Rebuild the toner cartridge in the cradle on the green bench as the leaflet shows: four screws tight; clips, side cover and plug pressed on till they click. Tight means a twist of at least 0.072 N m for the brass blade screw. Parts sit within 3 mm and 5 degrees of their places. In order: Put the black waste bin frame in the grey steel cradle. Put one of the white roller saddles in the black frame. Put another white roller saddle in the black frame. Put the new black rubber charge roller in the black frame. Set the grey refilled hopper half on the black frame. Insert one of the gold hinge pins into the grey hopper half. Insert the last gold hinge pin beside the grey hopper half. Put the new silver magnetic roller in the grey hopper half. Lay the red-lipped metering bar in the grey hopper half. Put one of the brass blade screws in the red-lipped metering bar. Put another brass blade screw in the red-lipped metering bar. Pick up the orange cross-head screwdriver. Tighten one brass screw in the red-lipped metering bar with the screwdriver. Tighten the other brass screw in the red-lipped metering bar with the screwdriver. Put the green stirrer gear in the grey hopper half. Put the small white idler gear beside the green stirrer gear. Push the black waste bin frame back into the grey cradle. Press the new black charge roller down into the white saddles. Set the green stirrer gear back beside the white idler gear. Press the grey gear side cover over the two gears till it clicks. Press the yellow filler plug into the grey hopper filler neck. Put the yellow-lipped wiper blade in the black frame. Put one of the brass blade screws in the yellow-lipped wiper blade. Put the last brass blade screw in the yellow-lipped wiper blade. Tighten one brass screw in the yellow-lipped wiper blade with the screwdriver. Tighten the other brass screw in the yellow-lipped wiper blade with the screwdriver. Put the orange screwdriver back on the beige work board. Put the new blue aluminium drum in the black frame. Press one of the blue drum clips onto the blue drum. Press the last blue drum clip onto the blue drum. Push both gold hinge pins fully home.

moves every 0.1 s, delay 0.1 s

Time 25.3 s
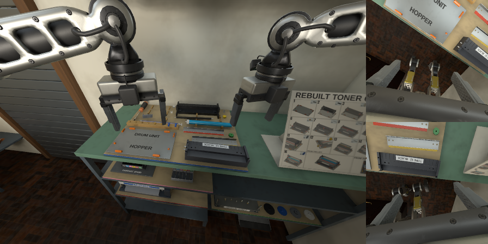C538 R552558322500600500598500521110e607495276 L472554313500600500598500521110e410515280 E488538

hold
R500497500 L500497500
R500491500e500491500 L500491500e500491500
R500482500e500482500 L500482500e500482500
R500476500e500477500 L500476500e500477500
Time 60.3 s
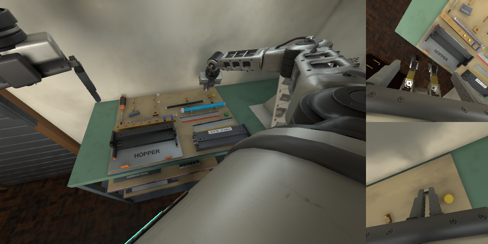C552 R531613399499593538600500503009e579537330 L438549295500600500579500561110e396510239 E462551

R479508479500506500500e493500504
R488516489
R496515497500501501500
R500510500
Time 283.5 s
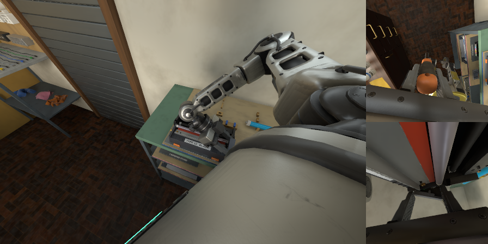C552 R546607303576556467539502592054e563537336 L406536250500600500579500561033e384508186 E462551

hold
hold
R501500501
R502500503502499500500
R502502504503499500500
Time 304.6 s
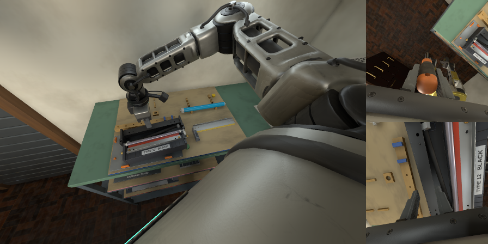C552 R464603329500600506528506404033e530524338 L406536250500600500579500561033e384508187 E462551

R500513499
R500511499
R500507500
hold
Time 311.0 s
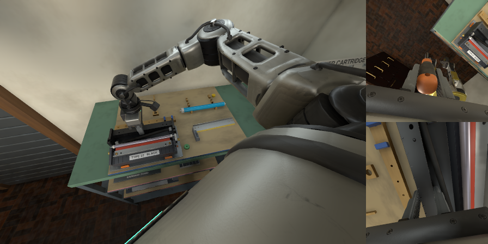C552 R455612326500600499522499403028e522531337 L406536250500600500579500561033e384508186 E462551

R501504499499501499500
R501504499
R501504500
R501504500
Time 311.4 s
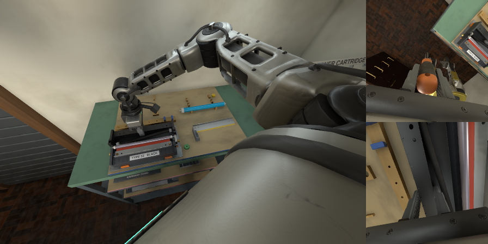C552 R455614326500600499522499402028e521532336 L406536250500600500579500561033e384508187 E462551

R500504500
R499503499
hold
hold
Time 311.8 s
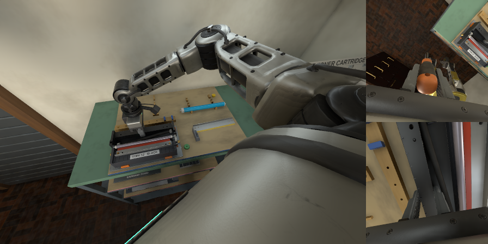C552 R455616326500600498522498402028e521533336 L406536250500600500579500561033e384508187 E462551

hold
hold
hold
R500500499
R500503499500500501510
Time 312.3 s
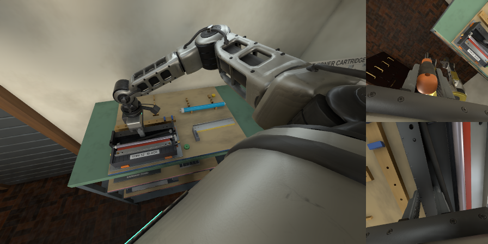C552 R455616326500600498522498402028e521533336 L406536250500600500579500561033e384508186 E462551

R500503500500500501505
R500502500500500500500
hold
R501499500
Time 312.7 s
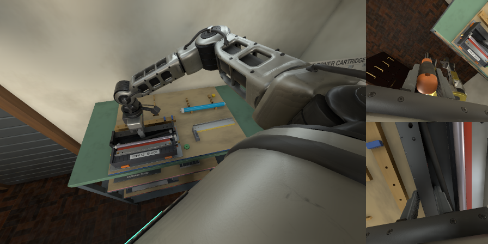C552 R455616325500600499522499402033e521533336 L406536250500600500579500561033e384508187 E462551

R501491500e502491501
R499483500500500500489
R495478497
R489478493
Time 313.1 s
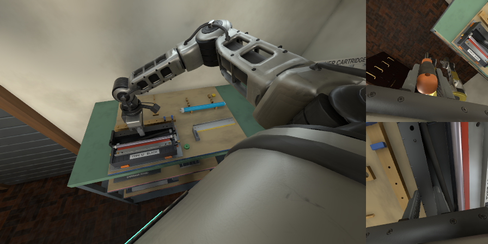C552 R455612325500600499522499402028e521529336 L406536250500600499579500561033e384507187 E462551

R479483487500500500500
R472489481500500500500
R468493477499500500490
R468496474
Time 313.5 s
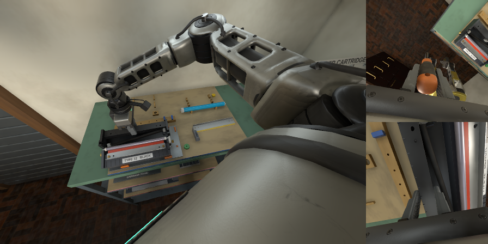C552 R446606321500600502522502402029e511527332 L406536250500600499579500561033e384507186 E462551

R473498475
R479500476
R488500484497500500500
hold
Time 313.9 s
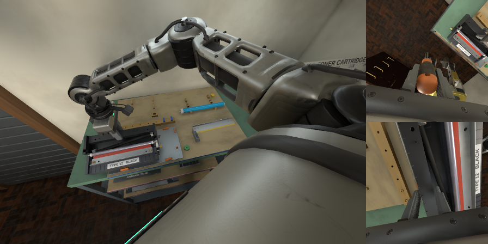C552 R435605315500600502523502403029e503528328 L406536250500600500579500561033e384507186 E462551

hold
hold
R500501494
R500500495497501500500
R500500497
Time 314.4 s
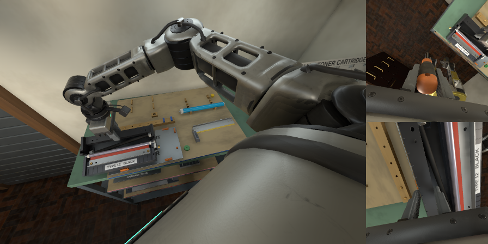C552 R435605314500600502523502403029e502528327 L406536250500600499579500561033e384507186 E462551

R500499498
R500498500
R500498501
R500498501
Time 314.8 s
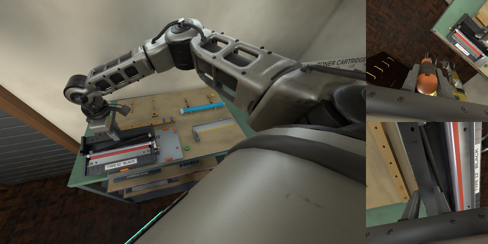C552 R435605315500600501522501403029e503529328 L406536250500600500579500561033e384507187 E462551

hold
hold
R501498500
R503498501
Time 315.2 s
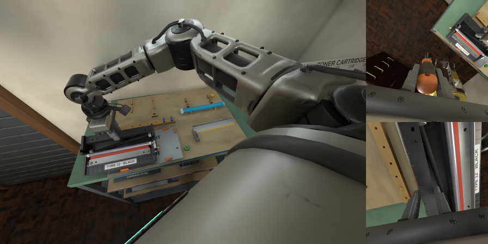C552 R435605315500600501522501402029e503529328 L406536250500600500579500561033e384507187 E462551

R505498501
R507498501
R506499501
R506499501
